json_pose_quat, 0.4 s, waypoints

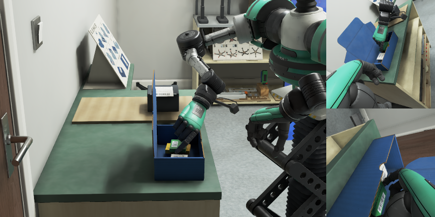R 501 38 43, 50 -26 -83, 45 89 0, 43, tips 14 9 124, 15 89 126, 6 45 63, -10 42 56, -22 42 51. L 412 386 169, 5 -13 -99, -31 94 -14, 44, tips 14 -17 124, 24 -77 125, 6 -76 125, -10 -40 66, -22 -39 60. Base. Camera 1027 1343 682, -32 -88 -35, -94 34 -1
{"right": {"position": [0.501, 0.038, 0.043], "rotation": [0.285, 0.223, 0.930, -0.070], "gripper": 0.043, "thumb": [0.014, 0.009, 0.124], "index": [0.015, 0.089, 0.126], "middle": [0.006, 0.045, 0.063], "ring": [-0.010, 0.042, 0.056], "little": [-0.022, 0.042, 0.051]}, "left": {"position": [0.412, 0.386, 0.169], "rotation": [0.015, -0.159, 0.985, -0.069], "gripper": 0.044, "thumb": [0.014, -0.017, 0.124], "index": [0.024, -0.077, 0.125], "middle": [0.006, -0.076, 0.125], "ring": [-0.010, -0.040, 0.066], "little": [-0.022, -0.039, 0.060]}, "base": [0.000, 0.000, 0.000]}

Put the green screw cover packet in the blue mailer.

{"right": {"rotation": [0.285, 0.227, 0.928, -0.073], "gripper": 0.056, "thumb": [0.014, -0.002, 0.124], "index": [0.015, 0.097, 0.126], "middle": [0.006, 0.043, 0.068], "ring": [-0.010, 0.042, 0.060], "little": [-0.022, 0.041, 0.054]}, "left": {"thumb": [0.015, -0.018, 0.124], "ring": [-0.010, -0.041, 0.065], "little": [-0.021, -0.039, 0.059]}}
